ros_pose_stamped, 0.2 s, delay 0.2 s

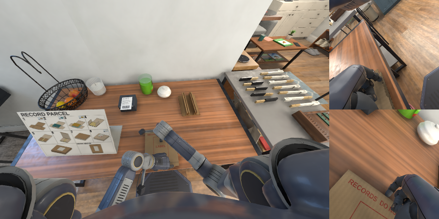R 372 -4 26, -22 0 -98, 98 -1 -22, 42, tips 15 7 118, 15 86 120, 6 43 74, -10 40 66, -22 39 59. L 187 -2 33, 3 0 -100, 1 100 0, 70, tips 15 11 123, 15 -104 124, 6 -44 74, -10 -40 67, -21 -39 60. Base. Camera 103 -7 711, 57 -5 -82, -9 -100 0
right_pose: {position: {x: 0.3723, y: -0.0038, z: 0.0259}, orientation: {x: -0.706, y: -0.700, z: 0.079, w: 0.078}}
right_gripper: {position: 0.0423}
right_thumb: {thumb_x: 0.0152, thumb_y: 0.0074, thumb_z: 0.1184}
right_index: {index_x: 0.0147, index_y: 0.0861, index_z: 0.1197}
right_middle: {middle_x: 0.0064, middle_y: 0.0433, middle_z: 0.0742}
right_ring: {ring_x: -0.0099, ring_y: 0.0401, ring_z: 0.0660}
right_little: {little_x: -0.0216, little_y: 0.0392, little_z: 0.0595}
left_pose: {position: {x: 0.1871, y: -0.0024, z: 0.0327}, orientation: {x: 0.004, y: 1.000, z: 0.001, w: 0.016}}
left_gripper: {position: 0.0701}
left_thumb: {thumb_x: 0.0149, thumb_y: 0.0111, thumb_z: 0.1229}
left_index: {index_x: 0.0148, index_y: -0.1040, index_z: 0.1240}
left_middle: {middle_x: 0.0060, middle_y: -0.0439, middle_z: 0.0742}
left_ring: {ring_x: -0.0096, ring_y: -0.0399, ring_z: 0.0667}
left_little: {little_x: -0.0212, little_y: -0.0387, little_z: 0.0599}
base: {forward: 0.0000, left: 0.0000, turn_left: 0.000}

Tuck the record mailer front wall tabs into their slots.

right_pose: {position: {x: 0.3725, y: -0.0037, z: 0.0261}, orientation: {x: -0.706, y: -0.700, z: 0.079, w: 0.077}}
right_gripper: {position: 0.0420}
right_thumb: {thumb_x: 0.0156, thumb_y: 0.0069, thumb_z: 0.1186}
right_index: {index_x: 0.0146, index_y: 0.0859, index_z: 0.1196}
right_middle: {middle_x: 0.0064, middle_y: 0.0433, middle_z: 0.0743}
right_ring: {ring_x: -0.0099, ring_y: 0.0402, ring_z: 0.0666}
right_little: {little_x: -0.0211, little_y: 0.0393, little_z: 0.0599}
left_pose: {position: {x: 0.1886, y: -0.0020, z: 0.0171}, orientation: {x: 0.004, y: 1.000, z: 0.001, w: 0.017}}
left_thumb: {thumb_x: 0.0148, thumb_y: 0.0109, thumb_z: 0.1233}
left_middle: {middle_x: 0.0060, middle_y: -0.0439, middle_z: 0.0741}
left_ring: {ring_x: -0.0096, ring_y: -0.0399, ring_z: 0.0665}
left_little: {little_x: -0.0209, little_y: -0.0388, little_z: 0.0603}
base: {forward: -0.0002, left: 0.0002, turn_left: 0.000}
